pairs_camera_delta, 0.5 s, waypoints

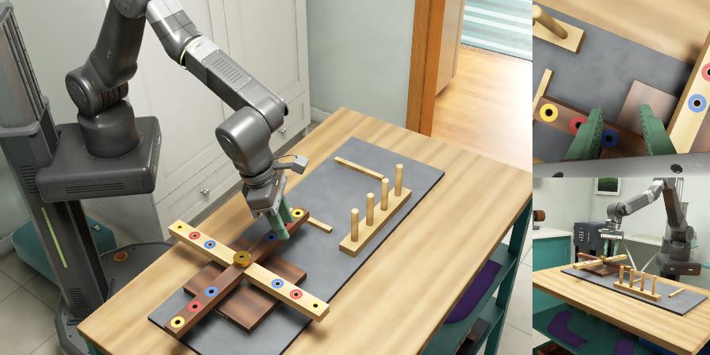R 37 95 1265, 36 76 54, -21 63 -75, 38. Camera 1013, -8 -77 -63

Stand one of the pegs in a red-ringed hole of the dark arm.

position x=+137 y=-40 z=+49 rotation rx=-4.0 ry=+9.8 rz=-24.9
